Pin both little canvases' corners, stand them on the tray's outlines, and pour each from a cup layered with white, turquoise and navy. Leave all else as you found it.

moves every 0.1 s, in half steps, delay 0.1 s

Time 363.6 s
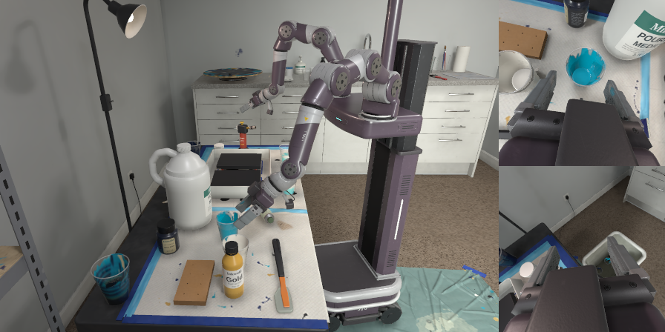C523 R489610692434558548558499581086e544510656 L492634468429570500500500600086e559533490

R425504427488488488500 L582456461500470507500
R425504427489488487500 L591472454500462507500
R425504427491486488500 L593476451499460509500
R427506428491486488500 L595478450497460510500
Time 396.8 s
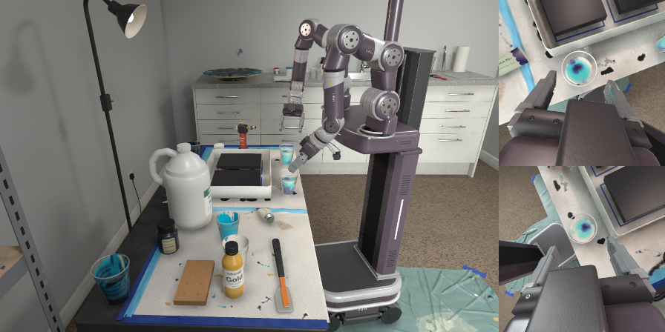C523 R547623634482580443405500530086e569509657 L544631546452582530554501584086e575513529

R492574474488500504500 L488558504504500505500
R493582473488500504500 L487560506504500505500
R491580472488500504500 L485560505502500504497
R491572472491500504500 L484554507502500504496
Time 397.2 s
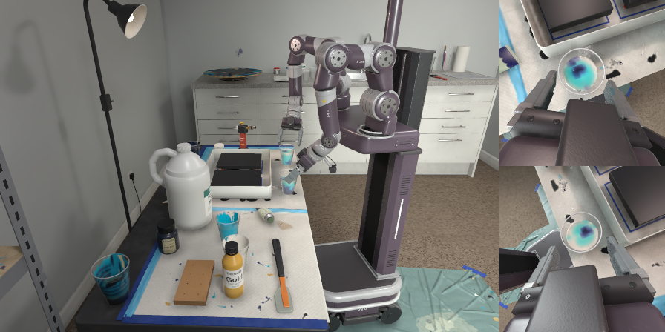C523 R545639628481573435404501529086e560525663 L541643547449580532554500584086e566526526

R491562472496502502497 L485546510
R493548473499502502496 L487538511499500502497
R495534478 L489530507
R496520488 L495516504500500500497
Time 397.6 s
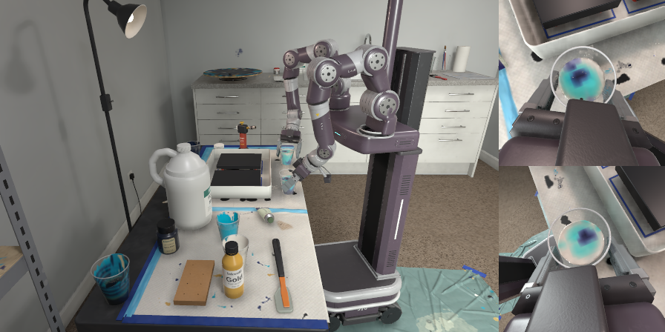C523 R543651621480571432404501529086e553541664 L537652549448579533554500584079e560538528

hold
R502502501500500500497 L500502500500500500497
R502500501
R500500500500500500497 L500502500500500500497
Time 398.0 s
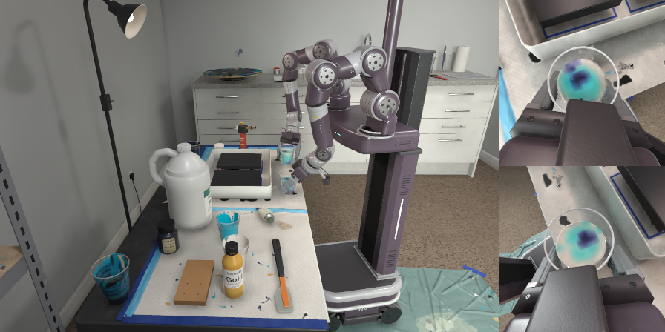C523 R543653621479571432404500529079e552543662 L537653549448579533554500584073e559539528

hold
R500502500500500500497 L503502499500500500497
hold
R500502500500500500497 L500502500500500500497
